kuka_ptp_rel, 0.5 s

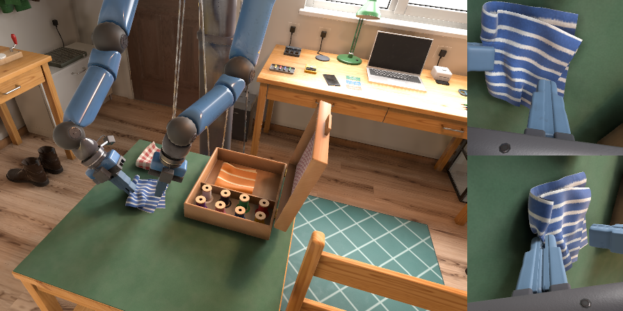R joints -5 40 24 38 -75 -29, 569 -52 806, -14 60 -79, -30 74 61, 3. L joints -12 19 68 17 -76 29, 557 37 814, 13 -29 -95, -31 90 -32, 0. Torso joints 740. Base. Camera 1122 377 1465, -77 -17 -62, -28 96 8

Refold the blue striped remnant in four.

R: PTP_REL {A1 0.01, A2 0.19, A3 -0.41, A4 0.04, A5 0.15, A6 -0.14}
R: GRIP(4.1)
L: PTP_REL {A1 3.57, A2 -5.28, A3 20.53, A4 -2.85, A5 -13.03, A6 -2.22}
L: GRIP(0.1)
